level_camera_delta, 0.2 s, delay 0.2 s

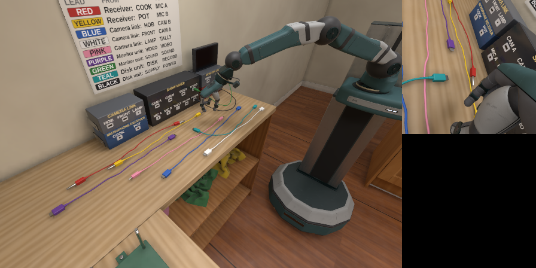R 40 456 775, 8 100 3, -99 8 -9, 17, tips 15 24 125, 15 70 125, 7 43 74. Base. Camera 540, 0 62 79, 100 0 0

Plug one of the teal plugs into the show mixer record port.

R466503460538443528499t499500500i500500500m500500500 B500500500
